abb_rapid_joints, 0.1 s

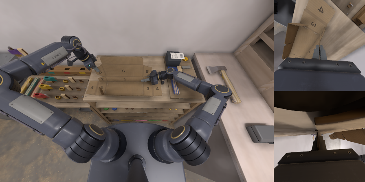R joints 44 82 59 83 -19 46 88, 530 -36 28, 1 92 -39, -100 1 1, 3. L joints 50 41 64 88 133 -71 -43, 514 283 163, 11 -22 -97, 89 46 0, 2. Torso joints 575. Base. Head 1 60. Camera 40 2 692, 50 1 -86, 2 -100 0
T_ROB_R: MoveAbsJ [44.1,82.1,58.7,83.3,-19.5,46.1,87.6], vmax, fine, tool0;
T_ROB_R: g_MoveTo 2.7;
T_ROB_L: MoveAbsJ [50.4,41.2,64.0,88.5,132.7,-70.9,-42.7], vmax, fine, tool0;
T_ROB_L: g_MoveTo 2.4;
Set_torso [575.3];
Set_base [0.0,0.0,0.0];
Set_head [0.9,59.8];

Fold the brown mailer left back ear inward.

T_ROB_R: MoveAbsJ [43.5,81.8,58.2,83.7,-20.0,45.3,87.9], vmax, fine, tool0;
T_ROB_R: g_MoveTo 0.0;
T_ROB_L: MoveAbsJ [48.5,45.7,65.6,82.5,132.0,-77.6,-58.1], vmax, fine, tool0;
T_ROB_L: g_MoveTo 0.1;
